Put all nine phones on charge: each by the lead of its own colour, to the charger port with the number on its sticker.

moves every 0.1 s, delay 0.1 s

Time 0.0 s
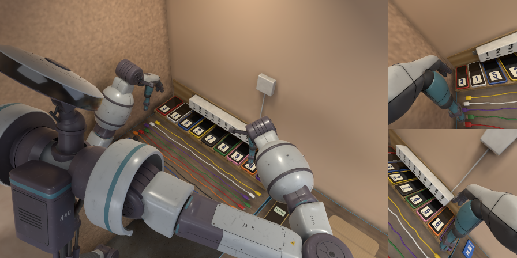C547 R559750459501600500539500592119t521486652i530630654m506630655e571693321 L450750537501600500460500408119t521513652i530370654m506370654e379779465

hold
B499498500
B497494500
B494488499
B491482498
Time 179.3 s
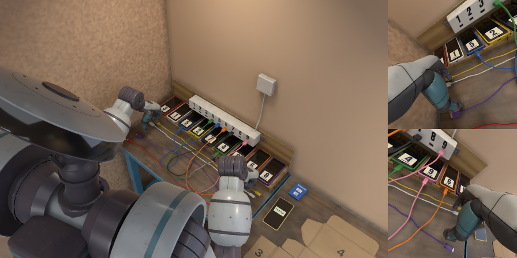C547 R546783432494599488579512559046t521512652i521603653m508554593e516770315 L446784524489599491446487417046t522487652i522396653m509446593e378758416

R499509498 L499510498
R495505493 L495504493500500500500
R490502488 L491503487
R486502483 L489501483
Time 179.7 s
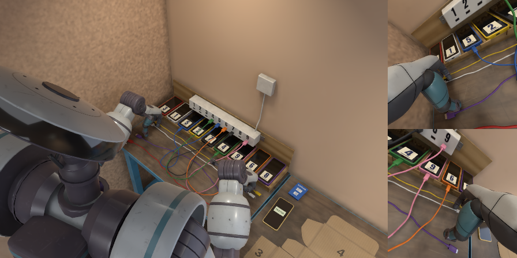C547 R545788431494599488579512560047t521512652i521604653m508554593e515770313 L446789522489599491446486417046t522487652i522396653m509446593e378759414

R484502481e494500481 L488500481
R485502483i500498500 L488500482
R488502486 L490500486
R493502491 L495501492
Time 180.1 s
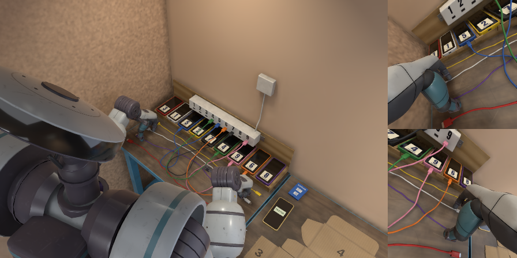C547 R539788424494599489579511560047t521512652i521605653m508554593e512771305 L441789514489599491446487417046t522487652i522396653m509446593e372761407

hold
Ri500498500
hold
Ri500498501
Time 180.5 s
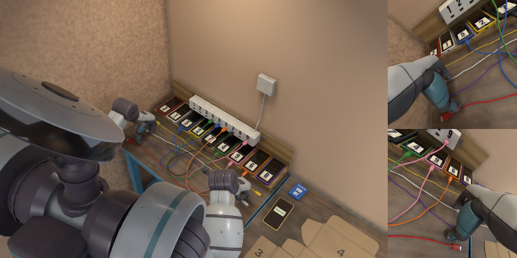C547 R537788422494599489579511560047t521512652i521604653m508554593e511771303 L440789512489599491446487417046t522487652i522397653m509446593e371762405

hold
R500501499i500497497 L500499501t500500499i500502497
R502497500500501500500t500504494i501494491 L500495502501500499500t500496494i501505491
R503492500501502499500t502509486i503492486 L499491504502499498500t502492486i502508486
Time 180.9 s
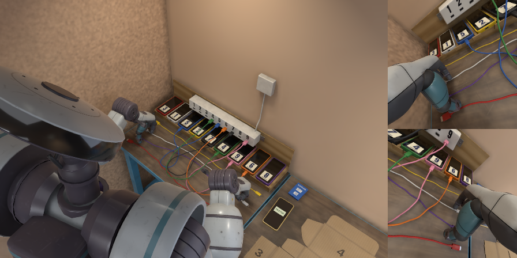C547 R537788422494599489579511560046t521512652i521602653m508554593e511771303 L440789512489599491446486417045t522487652i522398652m509446593e371762406

R504492499504503497500t502510482i503492485 L496492505504497496500t502490483i502508486
R504498496506504495500t502508487i502492491 L492499506505496494500t502491487i502509491
R503502494507505493500t501508494i502491496 L491503506506495493500t501491494i502509496e498508482
R503502495507505493500t500509498i501490499 L491502507507495493500t500490498i501510499
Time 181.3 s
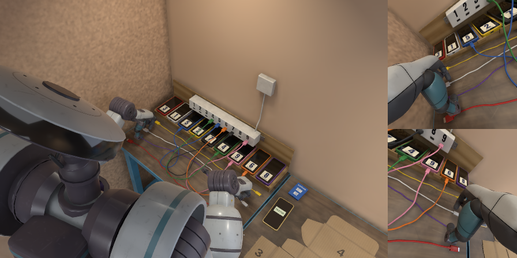C547 R539786421498600494582505557028t524524635i525591636m508554593e510771301 L438787515495600495448493415028t524476635i524409636m509446593e369762403

R503503496506504495500t500508500i501490500 L493503505506496495500i501505500
R502502498504502496500t500505500i501495500 L495502504504497496500i501504500
R501502499502501498500t500505500i500496500 L498502502502498498500t500500501i500503500
Rt500501500i500499500 Lt500500501
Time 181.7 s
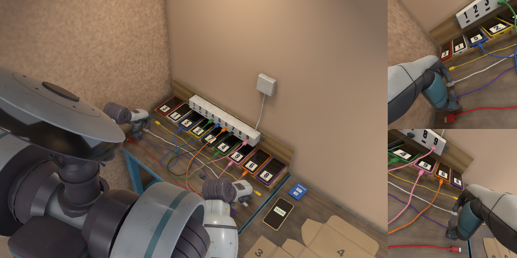C547 R540786420505600503585494552013t524533634i526579635m508554593e507771294 L435787517503600503454504411014t524466633i526418635m509446593e369765397

Rt500501498i501493498m500500498 Lt500498500
Rt500498500i500499500m500500501 L500500500t500500499
Rt500502500m500500501 Lt500497498i500504499m500500498
Rt500504501 Lt500499500i500501500m499500500
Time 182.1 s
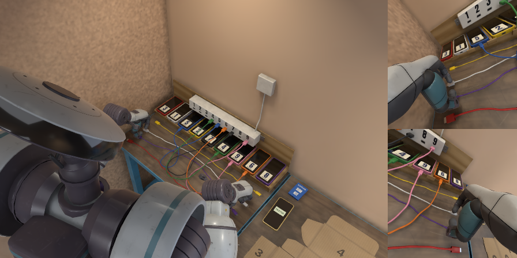C547 R541787420506600504585493552009t524535632i527575634m508554592e506770294 L435788518503600504454505411012t524465633i526420635m509446593e369765397

Rt500502499i500498499 Lt500499500i500501500m500500501
Rt501508496i502491496m500500497 Lt500495499i500504499m500500498
Rt500501500i500501500m500500499 Lt500501500i500499500m500500501
Rm500500501 Lt500500501i500498501m500500501
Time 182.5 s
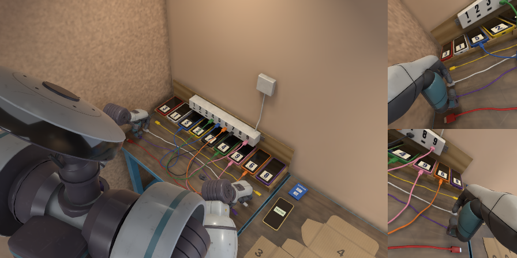C547 R541787420506600504585493552004t524539632i527574634m508554592e506770294 L435788518503600504454505411008t524463633i526423635m509446592e369765397

R501500500i499505502 L501501501
R506503502500497500500t500499501m500500501 L506506507
R511507504500493500500 L511512513500501500500
R516510506500491500500e525493492 L513515515
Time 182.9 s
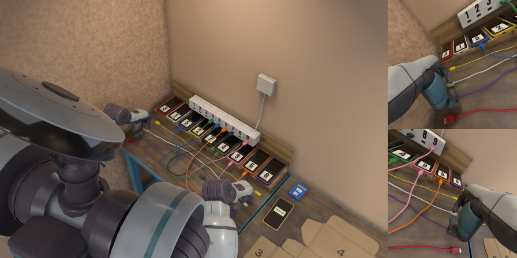C547 R541787420506600504584493553006t524539633i527577635m508554593e507770293 L436789519503600504454505411009t524463634i526421635m509446593e370765398

R518511506500490500500e527492492 L511515514
R515511505501492500500 L507513508
R510511502501494500500 L502512502
R505509501 L499506500
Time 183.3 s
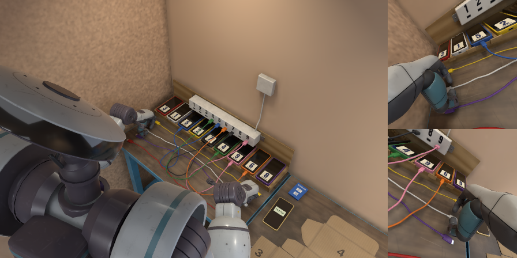C547 R548792423506600504577493564006t524539633i527577635m508554593e517768291 L441795524503600504454505412009t524463634i526421635m509446593e374764401

R501508500500499500500 L499502500
hold
hold
hold
